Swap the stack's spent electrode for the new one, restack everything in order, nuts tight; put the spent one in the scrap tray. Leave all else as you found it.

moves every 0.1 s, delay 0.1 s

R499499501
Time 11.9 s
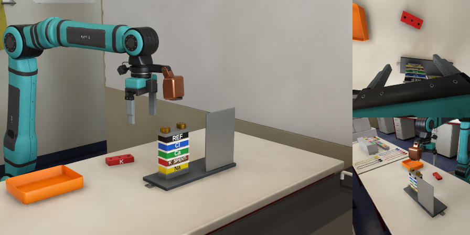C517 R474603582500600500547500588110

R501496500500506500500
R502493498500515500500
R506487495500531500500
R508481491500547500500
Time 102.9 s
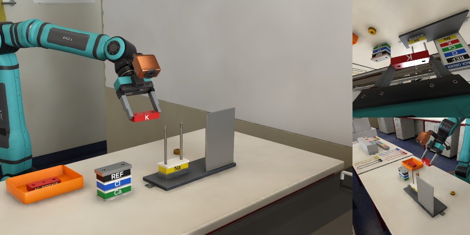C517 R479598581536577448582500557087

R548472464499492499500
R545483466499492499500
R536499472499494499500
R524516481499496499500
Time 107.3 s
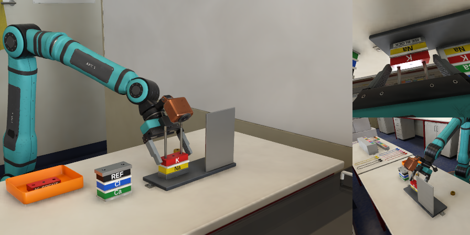C517 R500628565543577452574500567110

R485483516
R476473526
R466467531
R456464530
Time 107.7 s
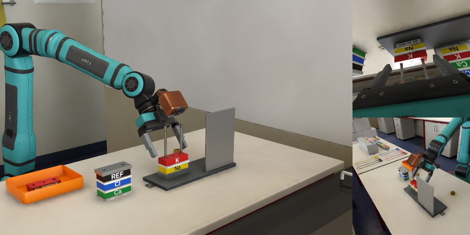C517 R495623570543576452574500567110

R448473518
R443486499
R443502481
R446513467
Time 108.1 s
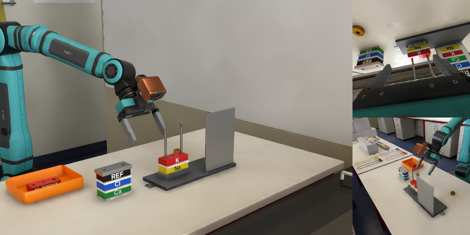C517 R478615575543576452574500567110

R449520460
R450522457
R450522457
R452522458
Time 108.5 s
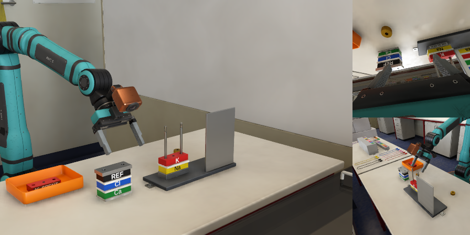C517 R461622562543577453574500567110

R458518463
R467515471
R479509482
R489504491
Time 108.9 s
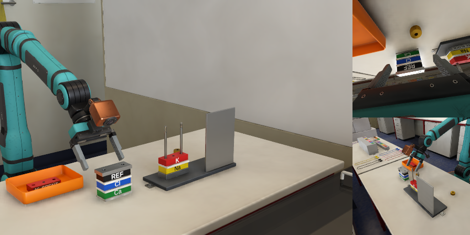C517 R448628550543577453574500567110

hold
hold
hold
hold
R499498501
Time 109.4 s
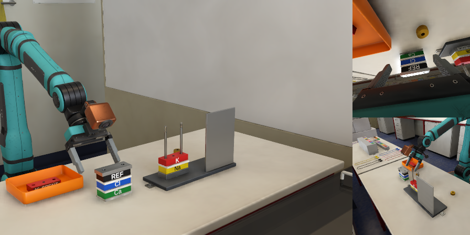C517 R447629549543577452574500567110

hold
R499497502
hold
hold
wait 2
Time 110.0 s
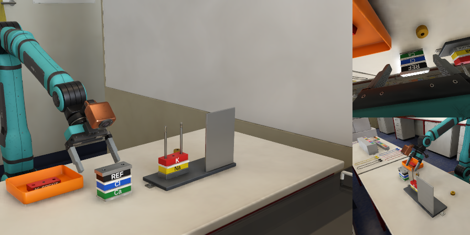C517 R446628549543577452574500567110

R505505495
R512513487
R523525475
R530533467500500500494
R529532468
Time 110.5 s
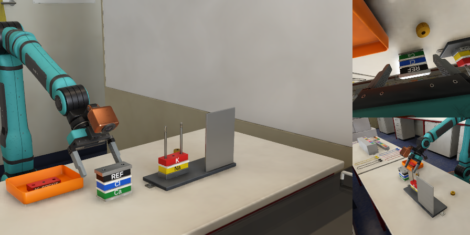C517 R450632545543577452574500567110

R523526475
R512514486
R505505494
hold
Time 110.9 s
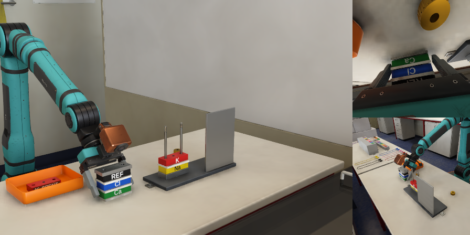C517 R458642536543577452574500567104

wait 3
R500499501
hold
hold
R500499501500500500473
hold
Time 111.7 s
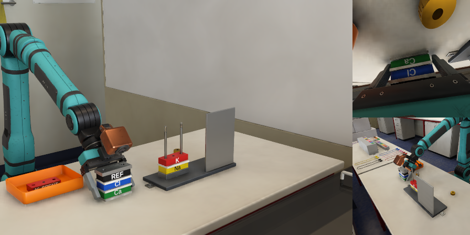C517 R459642535543577452574500567104

hold
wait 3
R500495501
R500490501
R501478502
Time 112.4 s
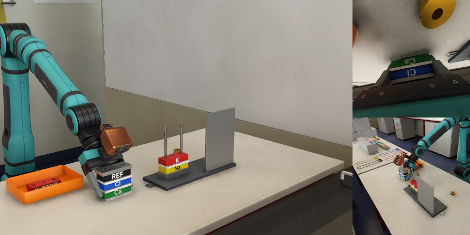C517 R459642535543577452574500567088

R504463505
R510448510
R517440515
R522436518
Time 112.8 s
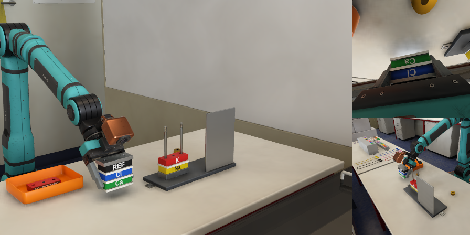C517 R460633536543577452574500567088

R524436520
R526436520
R528437522
R531441525
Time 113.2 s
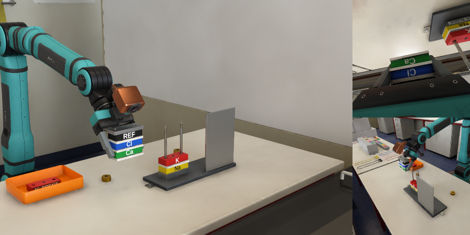C517 R468613542543577452574500567088

R535446528
R541456532
R547467536
R550480538
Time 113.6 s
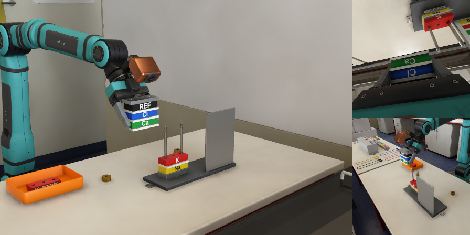C517 R479596550543577452574500567088

R549493538
R540505532
R528516523
R516519513
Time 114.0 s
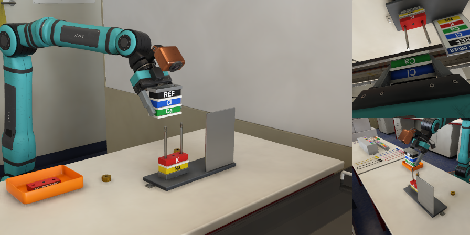C517 R495592562542577452574501567088

R507515506
R501507503
R499502502
hold
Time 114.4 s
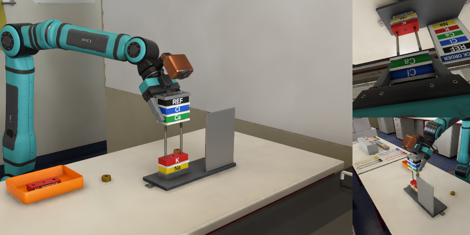C517 R499598565543577452574500567088

hold
R499499500
R499501500
R499503500
R499503500
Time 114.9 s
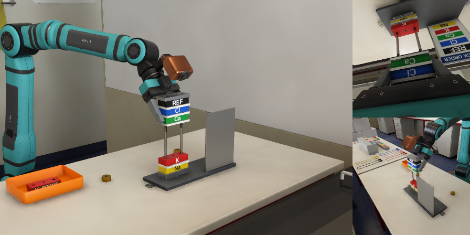C517 R499599565543577452574500567088

R499503501
R499503501
R499502501
hold
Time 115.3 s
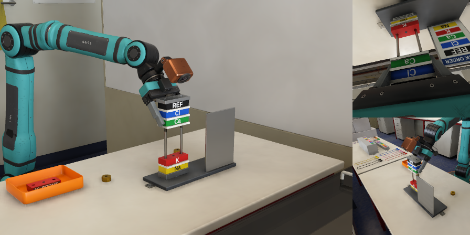C517 R499601565543577452574500567088

R499499501
hold
hold
R499502501
R499507501
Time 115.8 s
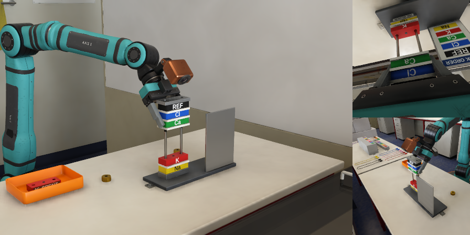C517 R499601565543577452574500567088

R499512501
R499514501
R499515501
R499515501
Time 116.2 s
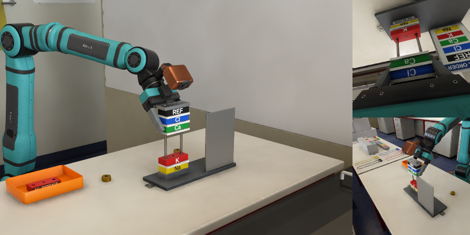C517 R499606565543577452574500567088

R499515501
R499515500
R499515501
R499516501
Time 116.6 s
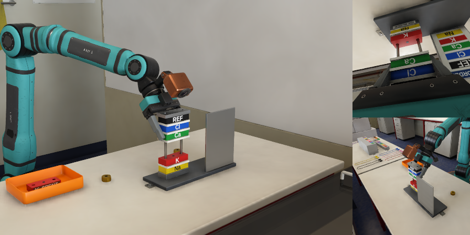C517 R499611565543577452574500567088

R499515501
R499515501
R499518501
R499521501
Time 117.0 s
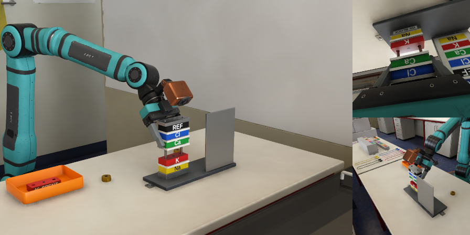C517 R499617565543577452574500567088

R500519501
R499515501
R499508501
hold
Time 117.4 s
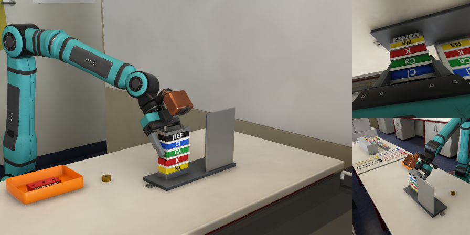C517 R499624565543577452574500567088

hold
hold
R500500500500500500522
hold
hold
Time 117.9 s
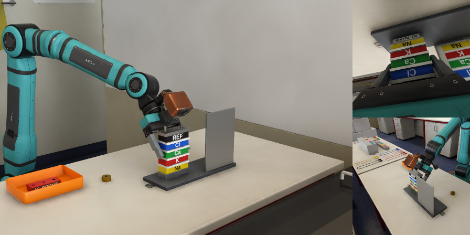C517 R499625565543577452574500567107

hold
R496496503
R492491508
R484482517
R474471528
